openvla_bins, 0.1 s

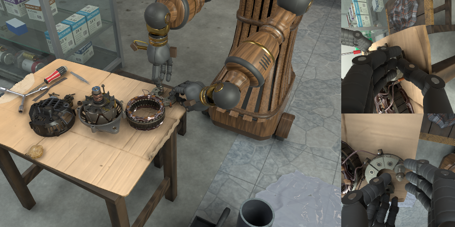R -36 -115 1135, 2 73 68, 25 -66 71, 23, tips 0 -20 145, 23 18 146, 0 20 147, -23 18 146. L 29 -55 1115, -54 -2 84, 36 90 26, 0, tips 0 7 144, 23 -4 146, 0 -8 147, -23 -8 147. Camera 1242, -2 -73 -68

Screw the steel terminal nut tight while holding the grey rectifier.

128 128 128 127 102 104 45 128 128 128 128 128 128 128 128 128 128 129 128 128 128 128 128 128 128 0 128 128 128 128 128 128 128 128 128 128 128 128
